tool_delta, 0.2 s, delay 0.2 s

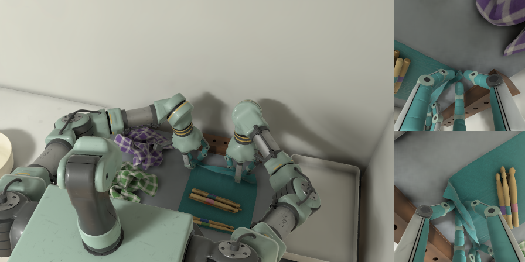R 135 1182 835, -3 99 -13, -96 -7 -29, 20, tips 0 -19 147, 15 9 147, -16 9 147. L -3 1182 893, 20 98 2, -72 13 68, 21, tips 0 19 147, 16 -9 147, -16 -9 147. Camera 1205, 0 76 65, 100 0 0

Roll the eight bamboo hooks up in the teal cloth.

R495497498500500500503t500499500i502501500m498501500 L498501499500500500503t500501500i501500500m498499500
